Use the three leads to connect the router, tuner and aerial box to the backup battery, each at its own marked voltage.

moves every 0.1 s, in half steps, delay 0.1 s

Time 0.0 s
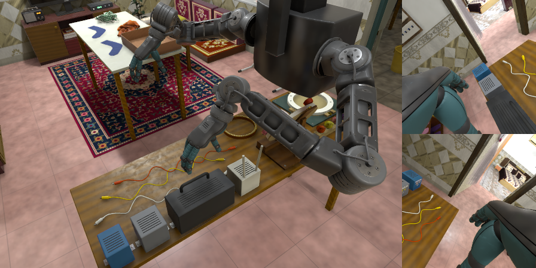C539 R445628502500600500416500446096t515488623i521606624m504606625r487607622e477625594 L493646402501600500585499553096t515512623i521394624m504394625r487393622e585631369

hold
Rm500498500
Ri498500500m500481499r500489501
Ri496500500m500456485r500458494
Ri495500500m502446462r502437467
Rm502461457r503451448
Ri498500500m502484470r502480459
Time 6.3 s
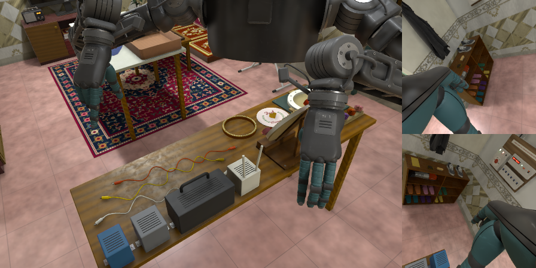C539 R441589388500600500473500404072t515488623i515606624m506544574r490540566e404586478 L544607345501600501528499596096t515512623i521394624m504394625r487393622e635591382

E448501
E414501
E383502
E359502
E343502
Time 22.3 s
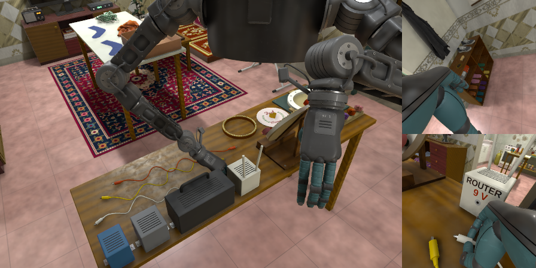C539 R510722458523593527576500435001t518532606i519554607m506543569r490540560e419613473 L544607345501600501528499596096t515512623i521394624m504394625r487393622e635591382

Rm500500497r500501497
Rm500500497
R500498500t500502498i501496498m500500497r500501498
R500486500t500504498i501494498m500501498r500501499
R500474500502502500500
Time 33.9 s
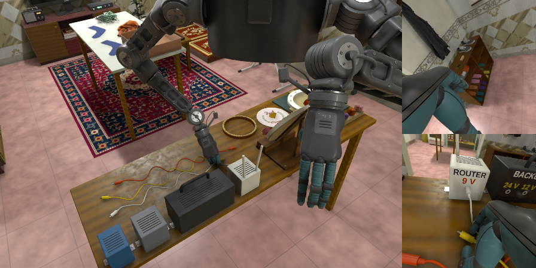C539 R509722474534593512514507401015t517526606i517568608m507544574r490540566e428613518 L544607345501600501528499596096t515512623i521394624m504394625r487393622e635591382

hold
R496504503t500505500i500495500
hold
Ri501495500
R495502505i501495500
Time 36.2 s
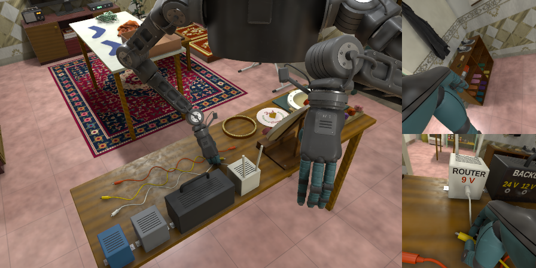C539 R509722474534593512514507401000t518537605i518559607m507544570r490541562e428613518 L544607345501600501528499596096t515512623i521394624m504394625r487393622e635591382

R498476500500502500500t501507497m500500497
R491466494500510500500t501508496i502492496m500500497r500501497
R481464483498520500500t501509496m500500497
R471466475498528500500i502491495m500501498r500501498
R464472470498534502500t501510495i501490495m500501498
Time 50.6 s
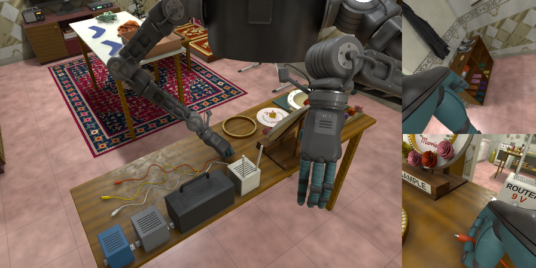C539 R517719484526593525570500429001t518535606i519556608m507544564r490541557e421613502 L544607345501600501528499596096t515512623i521394624m504394625r487393622e635591382

R479470484500534500500e500472565
R475478478498540500500r500501500e510474571
R475482476498542500500e516476572
R475486478500542500500t500503498i501495497e519480566
R475488478500540500500t500505497i501494496
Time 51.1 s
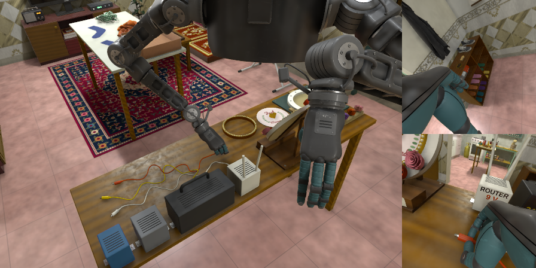C539 R513713479532593517547500412001t518535606i519556608m507545563r490543556e422608515 L544607345501600501528499596096t515512623i521394624m504394625r487393622e635591382

R475490478500540500500t500503498i501495497
R475494478498542502500t500502499i501496498
R477498478498542502500
R479500477500542500500
R477500476500542500500
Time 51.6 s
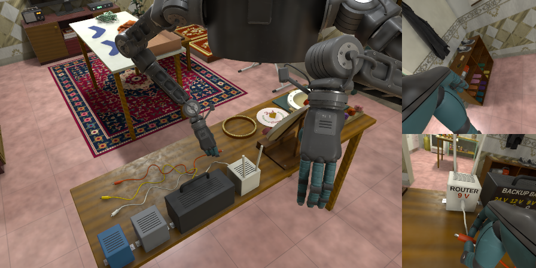C539 R506711473535594505513500401001t518535606i519556607m507545563r490543556e428605527 L544607345501600501528499596096t515512623i521394624m504394625r487393622e635591382

R475500476500542500500e520504519
R477500478498540500500e519506517
R477500478498540502500
R477500478500542502500
R477500478500542500500
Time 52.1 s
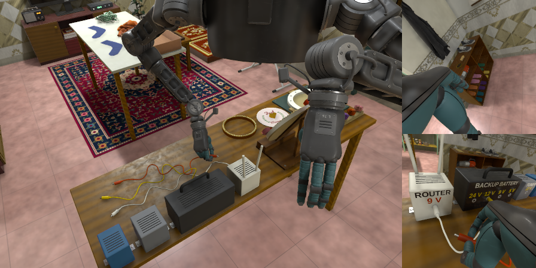C539 R500711467535593492477500403001t518535606i519556607m507545563r490543556e433606533 L544607345501600501528499596096t515512623i521394624m504394625r487393622e635592382

R477498478500542500500
R475498478500540500500
R477498478500540500500
R477498476500542502500
R479496475500542502500
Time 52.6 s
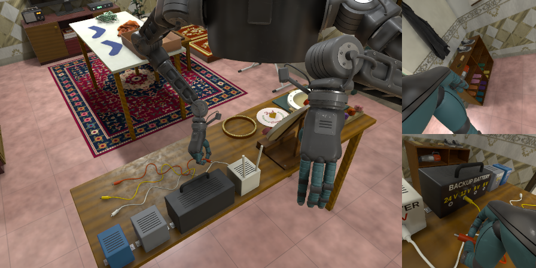C539 R493711460529593479440500420001t518535606i519556607m507545563r490543556e443609538 L544607345501600501528499596096t515512623i521394624m504394625r487393622e635592382

R479494477500542500500e536516507
R477494476500540500500
R482500471500538502500
R494508467500532502500
R506514466500520500500
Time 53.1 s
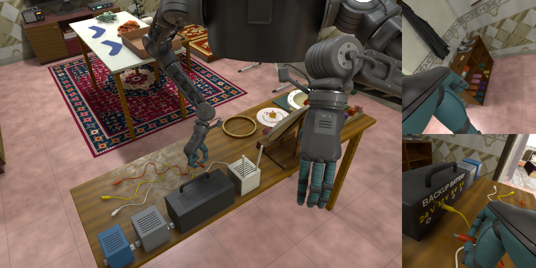C539 R488710454520594471418500443001t518535606i519556607m507545563r490543556e451613540 L544607345501600501528499596096t515512623i521394624m504394625r487393622e635591382

R510516469498508500500
R507512482
R505506493
hold
hold
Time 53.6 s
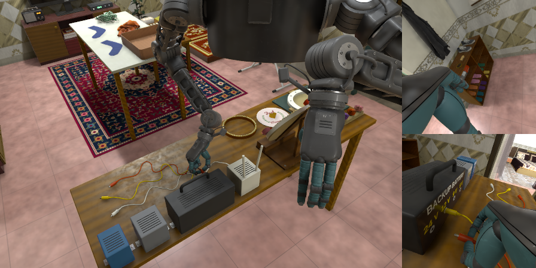C539 R489713448517594469413500451001t518535606i519556607m507545563r490543556e458619537 L544607345501600501528499596096t515512623i521394624m504394625r487393622e635591382

hold
hold
hold
hold
hold
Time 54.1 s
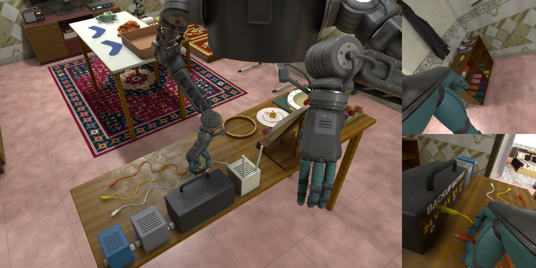C539 R489713448517593469413500451001t518535606i519556607m507545563r490543556e458619537 L544607345501600501528499596096t515512623i521394624m504394625r487393622e635591382

hold
hold
R506500491502498500500
R513502481
R519502470502496502500
R522504467
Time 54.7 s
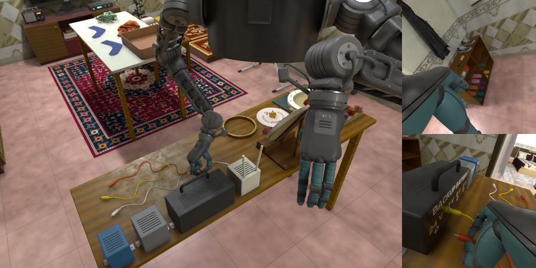C539 R491713446518594470414500450001t518535606i519556607m507545563r490543556e459620537 L544607345501600501528499596096t515512623i521394624m504394625r487393622e635591382

R519502470
R516500477500498500500
R511500484
R510500486
R510498488
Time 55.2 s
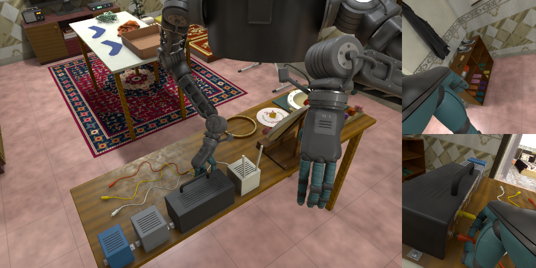C539 R495713440518594471415500448001t518535606i519556607m507545563r490543556e463624533 L544607345501600501528499596096t515512623i521394624m504394625r487393622e635591382

R508498488
R508498490t501504498i501495498
Rt501505497i501494497
Rt502506497i501493496
R507498493t502507497i501492496
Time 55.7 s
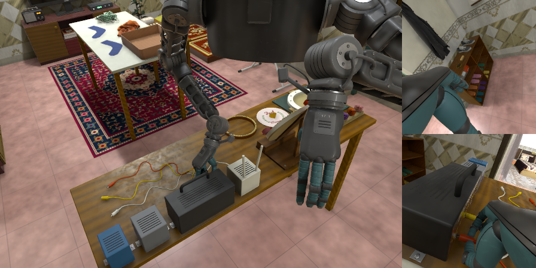C539 R496713439517594471415500448000t517535605i519556607m507545563r490543556e464625532 L544607346501600501528499596096t515512623i521394624m504394625r487393622e635591382

Rt502509495i502489494
R510498488t503513492i503486491
R513498485t503514492i503485491
R515496481t503516492i503483491e504510489
R519496480t503515492
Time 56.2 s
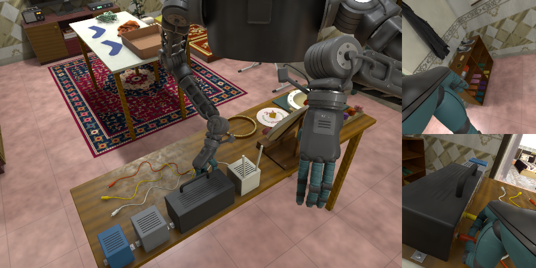C539 R496713438517594472414500448000t516536605i519556607m507545563r490543556e465626531 L544607346500600501528499596096t515512623i521394624m504394625r487393622e635591382

R520496476i503483490
R524496475
hold
hold
hold
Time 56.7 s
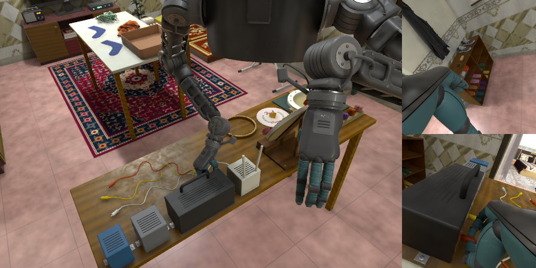C539 R497713437517594472414500448000t515536605i519556608m507545563r490543556e465627530 L544607346500600501528499596096t515512623i521394624m504394625r487393622e635591382

R512496488
R507498495
R502498500
R498500502
R499500504
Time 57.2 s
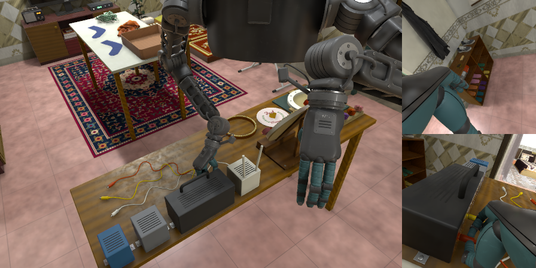C539 R496713437518594471415500448000t517536605i519556608m507545563r490543556e464626531 L544607345501600501528499596096t515512623i521394624m504394625r487393622e635591382

R499500504
R499498504i503485491
Rt501516490i503484489
hold
hold
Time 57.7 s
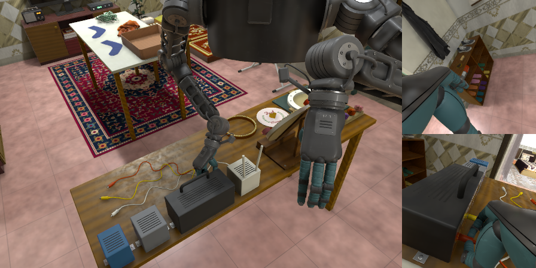C539 R496713437518594471415500448000t518535606i519556608m507545563r490543556e464626532 L544607345501600501528499596096t515512623i521394624m504394625r487393622e635591382

R498500502t501509496i502491495
R500500500t500500501i500499500
Rt500498500i499502500
R500498500t500496500i499504500
R499486504t499491499i498512499m500499503r500499502
R489474508500502500500t500491501i499512499m500500506r500499505
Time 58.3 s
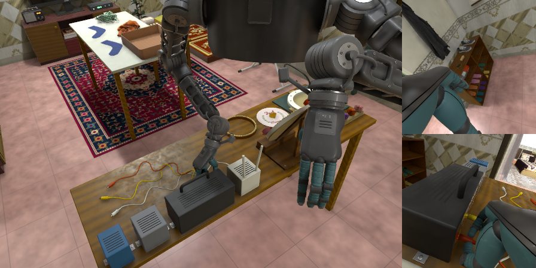C539 R496713437518594471415500448005t518532606i518559608m507545563r490543556e464626532 L544607345501600501528499596096t515512623i521394624m504394625r487393622e635591382

R468472504500512500500t500496500i499507499m500500506r500499505
R444476492500522500500i500501500m500500506r500499506e489492506
R427482479498532500500m500499505r500499505e493500497
R414490474498536500500m500499504r500499504
R411496470500540500500
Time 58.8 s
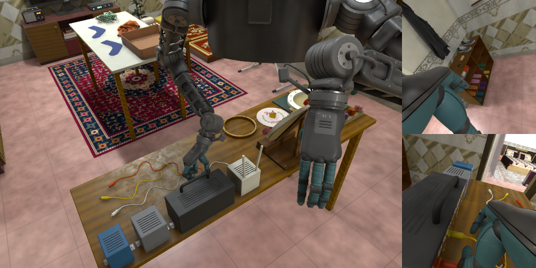C539 R484707436513594468407500463015t518526606i517568608m507544573r490541565e462623534 L544607345501600501528499596096t515512623i521394624m504394625r487393622e635591382

R408498469500540500500
R410498468500540502500
R409498471498540502500e511522471
R409498471498540502500e508524466
R409500471500540500500e509526462
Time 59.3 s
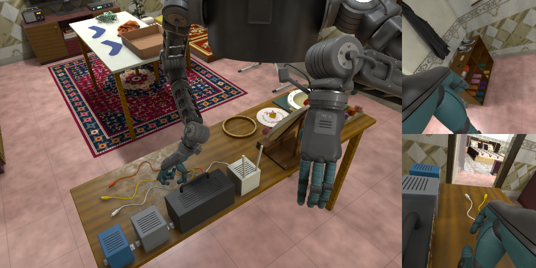C539 R461707428501594465400500497015t518526606i517568608m506543574r490540566e464628529 L544607345501600501528499596096t515512623i521394624m504394625r487393622e635591382

R408500469500540500500e512530455
R410500468500540500500e511530449
R411504470500540502500e508530444
R411510470500540502500e504528436
R411518470498540500500
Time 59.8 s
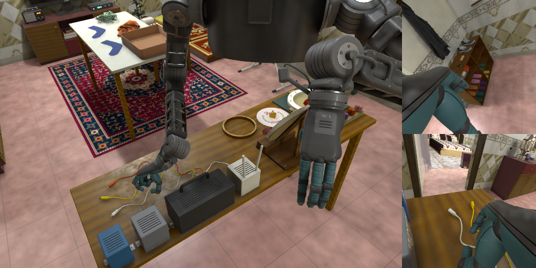C539 R435708420487594467406500535015t518526606i517568608m506543574r490540566e467636514 L544607345501600501528499596096t515512623i521394624m504394625r487393622e635591382

R413522470498538500500
R417528473500536500500
R426530475500532502500
R441524481500526500500
R461516487500518500500
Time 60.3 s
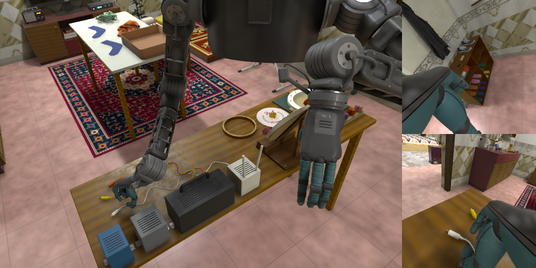C539 R415714413478593472421500561015t518526606i517568608m506543574r490540566e466641495 L544607345501600500528499596096t515512623i521394624m504394625r487393622e635591382

R478508494500510500500
hold
hold
hold
R493510495
R484518493500502500500
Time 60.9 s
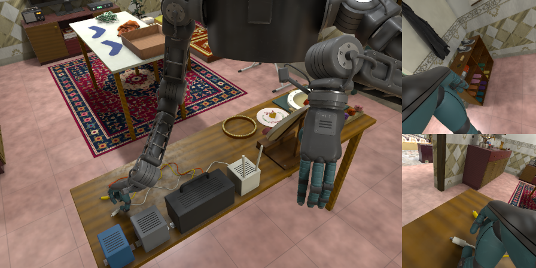C539 R412716413477593473424500564015t518526606i517568608m506543574r490540566e466641492 L544607345501600501528499596096t515512623i521394624m504394625r487393622e635591382

R484524491
R489524496500502500500
R496524499
R500522500
R500514500
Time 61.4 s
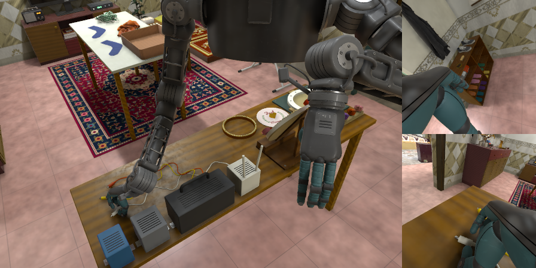C539 R409722411477593473424500566015t518526606i517568608m506543574r490540566e465641487 L544607345501600501528499596096t515512623i521394624m504394625r487393622e635591382

hold
hold
R500500500
Rt500505500i501495500e494500501
hold
R500502500i500495500
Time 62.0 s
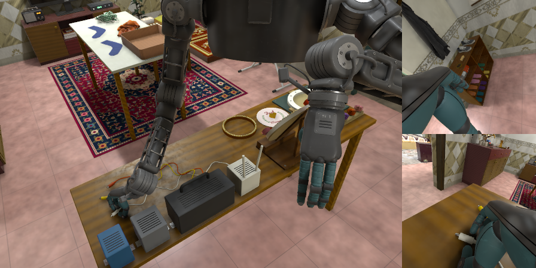C539 R409723411477593473424500565013t518527606i517567608m506543574r490540566e465641487 L544607345501600501528499596096t515512623i521394624m504394625r487393622e635591382

R500502500i500495500
Ri500495500
Rt500502500i501495500
Rt500503500i501495500
Rt500504500i501495500
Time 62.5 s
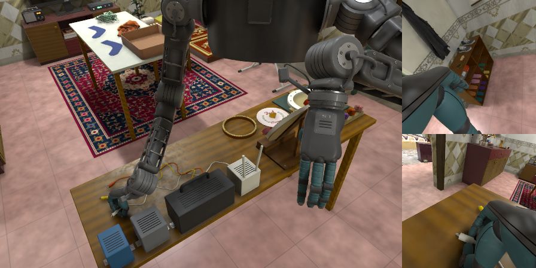C539 R409723411477593473424500565004t518532606i519558608m507543574r490540566e464641487 L544607345501600501528499596096t515512623i521394624m504394625r487393622e635591382

Rt500501500i499500500
Rt500503498i500497497m500500499r500500499
Rt501508496i502493495m500500497r500500497
Rt501510495i502490494
Rt501505498i501493497m500500497r500500497
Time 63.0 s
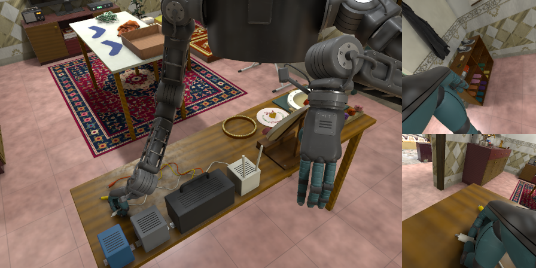C539 R409723411477593473424500565000t518535605i519556607m507543572r490540564e464641487 L544607345501600501528499596096t515512623i521394624m504394625r487393622e635591382

Rt500502499i500496498m500500497r500500497
Rm500500497
Ri501496498m500500497r500500497
Rm500500497
Rm500500497r500501497
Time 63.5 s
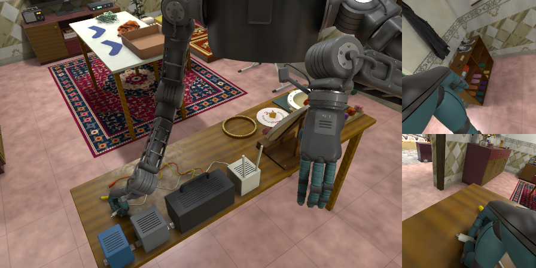C539 R409723411477593473424500565000t518535605i519556607m507543567r490540559e464641487 L544607345501600501528499596096t515512623i521394624m504394625r487393622e635591382

hold
Rm500501498r500501498
hold
hold
R500488500m500501499r500501499
R502474502
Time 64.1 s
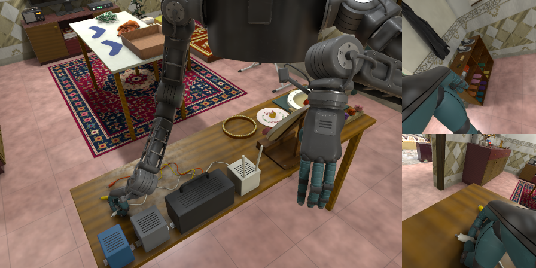C539 R409723411477593473424500565001t518535605i519556607m507544564r490542556e464641487 L544607345501600501528499596096t515512623i521394624m504394625r487393622e635591382

R514464508500492500500
R527464515499482496500
R543468524501472494500
R550472527501464494500e491482581
R554478528500462492500
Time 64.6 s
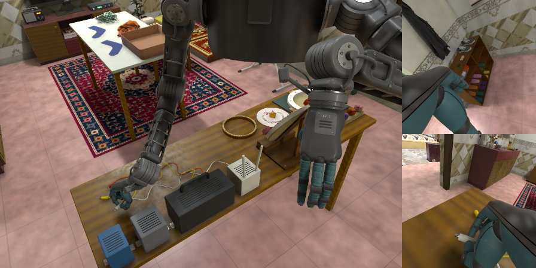C539 R415715414482594471418502557001t518535606i519556607m507545563r490543556e465641497 L544607345501600501528499596096t515512623i521394624m504394625r487393622e635591382

R555484530500462492500
R555490530500462492500
R557494530498462492500
R554498528498462492500
R554500528500462490500e474466554
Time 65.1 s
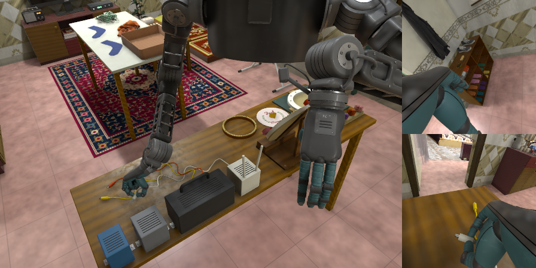C539 R431711422500594467403508523001t518535606i519556607m507545563r490543556e461632519 L544607345501600501528499596096t515512623i521394624m504394625r487393622e635591382

R554500528500462490500e468464547
R552500529500464492500e469464542
R555500530500464492500e471464538
R557500530500462492500e468464535
R554498528500462492500e467462529
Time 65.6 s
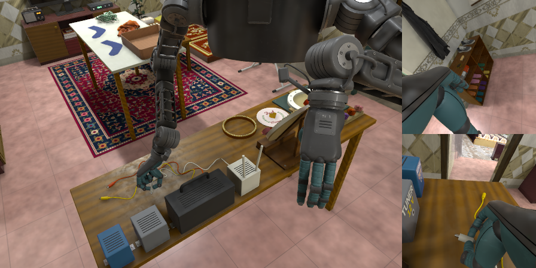C539 R444711429516594470401515494001t518535606i519556607m507545563r490543556e455625528 L544607345501600501528499596096t515512623i521394624m504394625r487393622e635591382

R554498528500462492500e466462523
R554496528500462490500e463462519
R554496526500464492500e464466515
R552500517500468492500e472480503
R549508501499474494500e484498493
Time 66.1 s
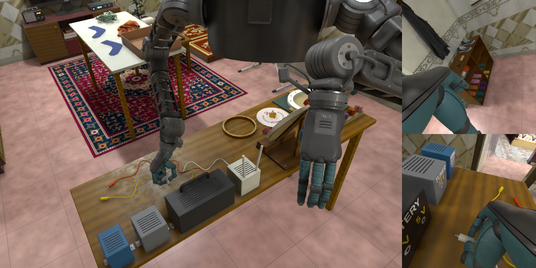C539 R458710436531592478410522463001t518535606i519556607m507545563r490543556e447616534 L544607345501600501528499596096t515512623i521394624m504394625r487393622e635591382

R536516487499484496500e499514484
R523516481e507520482
R509510484
R503504493
hold
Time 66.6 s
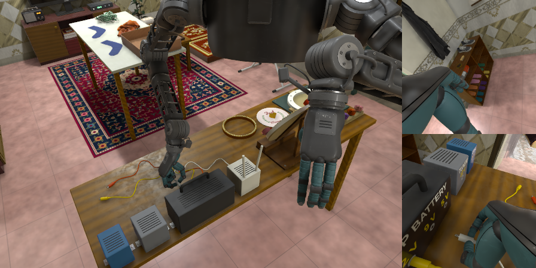C539 R467713434536592482416524452001t518535605i519556607m507545563r490543556e446618531 L544607345501600501528499596096t515512623i521394624m504394625r487393622e635591382

hold
R506502491
R514502479
R520502468
R520502466500502500500
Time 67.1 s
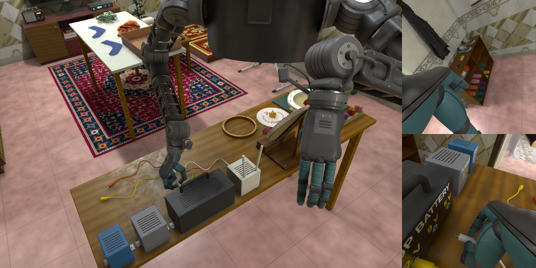C539 R468713432536591482416524452001t518535605i519556607m507545563r490543556e447620530 L544607345501600501528499596096t515512623i521394624m504394625r487393622e635591382

R517502470
R516500477
R513498483
R510498486
R510498488
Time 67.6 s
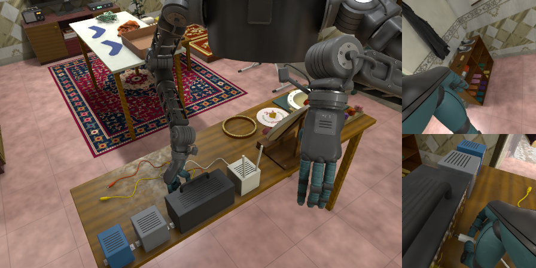C539 R472713425536591482415524452001t518535605i519556607m507545563r490543556e451625525 L544607345501600501528499596096t515512623i521394624m504394625r487393622e635591382

R508498488
R508498490t501503499
Rt501504498i501494497
Rt501505497i501493496
Rt502506497i502492496
